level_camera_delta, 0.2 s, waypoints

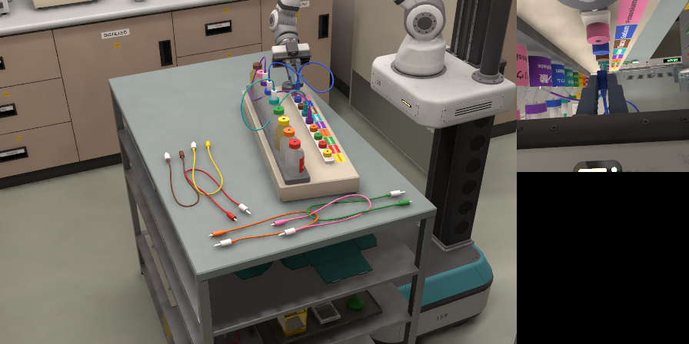R 91 807 1694, 16 51 -84, 98 1 19, 11. Base. Camera 924, -1 55 84, 100 3 0

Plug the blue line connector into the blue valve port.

R501508500500500500489
